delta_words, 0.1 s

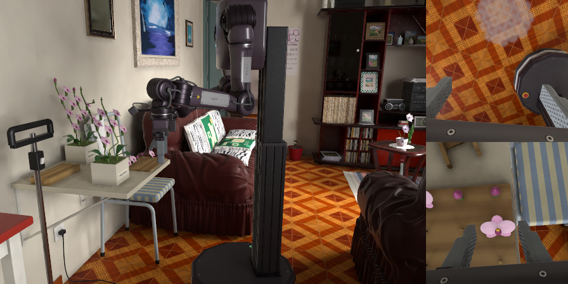R -337 466 1846, -49 87 11, 21 0 98, 51. L -161 289 1046, 0 100 0, -6 0 100, 110. Base. Camera 542, 0 23 97, 100 0 0

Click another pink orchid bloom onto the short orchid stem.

R left 9 down 17 away 3 tipaway 0 L left 1 tipaway 0 B500500500
